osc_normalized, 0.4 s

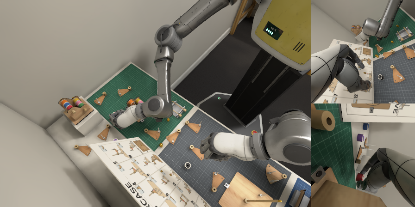R 763 -217 42, 24 -82 -52, 96 27 1, 9, tips 15 32 134, 17 68 136, 7 47 75, -11 44 66. L 569 160 173, 24 3 -97, -59 80 -12, 24, tips 14 -23 134, 16 -79 135, 7 -47 80, -11 -44 72. Base. Camera 773 181 737, -24 -43 -87, -84 55 -4

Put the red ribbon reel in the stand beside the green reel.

[-0.008, 0.003, 0.181, 0.071, 0.022, 0.001, 1.00, 0.000, 0.000, 0.000, 0.000, 0.000, 0.000, 0.000, 0.000, 0.000, 0.000, 0.000, 0.000, 0.000, 0.000, 0.000, 0.000, 0.000, 0.000, 0.54, 0.000, 0.000, 0.000, 0.000, 0.000, 0.000, 0.000, 0.000, 0.000, 0.000, 0.000, 0.000, 0.000, 0.000, 0.000]
